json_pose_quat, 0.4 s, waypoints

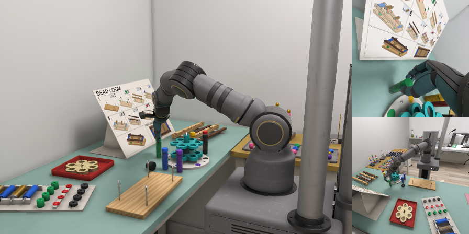R 565 -294 85, 1 0 -100, 53 -85 0, 20, tips 13 23 105, 18 55 105, 4 55 105. Base. Camera -102 894 501, 43 -87 -23, -90 -44 -1
{"arm": {"position": [0.565, -0.294, 0.085], "rotation": [0.001, 0.961, 0.277, 0.004], "gripper": 0.020, "thumb": [0.013, 0.023, 0.105], "index": [0.018, 0.055, 0.105], "middle": [0.004, 0.055, 0.105]}, "base": [0.000, 0.000, 0.000]}

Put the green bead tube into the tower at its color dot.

{"arm": {"position": [0.565, -0.293, 0.088], "gripper": 0.002, "thumb": [0.014, 0.036, 0.101], "index": [0.017, 0.047, 0.102], "middle": [0.004, 0.051, 0.104]}}
